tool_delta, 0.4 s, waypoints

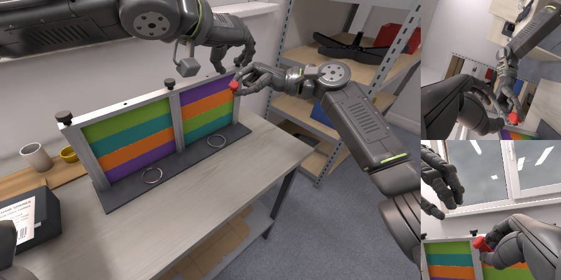R 61 233 450, -86 47 -19, -41 -41 81, 9, tips 13 27 105, 21 48 106, 6 49 106, -9 35 47, -18 35 43. L 44 154 398, 14 84 52, -90 33 -29, 31, tips 13 -17 104, 20 -61 105, 5 -61 105, -8 -34 55, -18 -32 50. Base. Head 20 41. Camera 499, 0 66 75, 100 0 0

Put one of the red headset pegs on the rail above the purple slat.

R500500500500500500491t501510497i499495498m500495498r500500500l500500500 L500499570499501500499t500500500i500500500m500500500r500500500l500500499 B500500500
